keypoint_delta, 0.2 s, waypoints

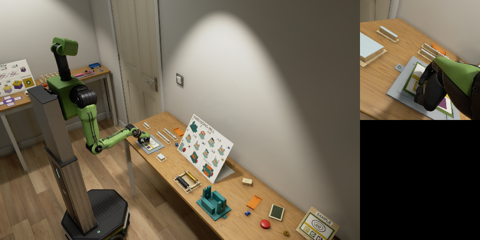R -297 1379 1726, -4 100 8, 80 -2 60, 0, tips 17 35 106, 19 54 108, 6 44 67, -10 41 59. Base. Camera 1390, -1 56 83, 100 2 0

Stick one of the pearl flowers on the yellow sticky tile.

R500500499496500497503500503t500496501i500504500m500500500r500500500 B500500500
